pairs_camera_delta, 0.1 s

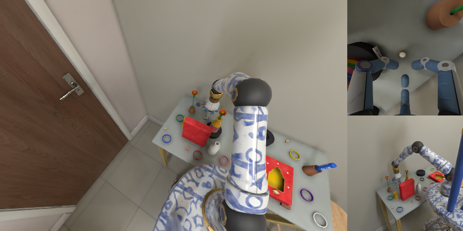R 238 -10 875, 0 56 83, 40 -76 51, 30, tips 0 -23 133, 20 12 133, -20 12 133. Base. Camera 767, 0 -55 -83

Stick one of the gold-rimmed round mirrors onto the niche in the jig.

position x=-13 y=+16 z=+10 rotation rx=+0.5 ry=-0.8 rz=-1.3 grip=-1 thumb thumb_x=+0 thumb_y=-1 thumb_z=-1 index index_x=+0 index_y=+0 index_z=+0 middle middle_x=+0 middle_y=+0 middle_z=-1 | base forward=+0 left=+0 turn_left=+0.0
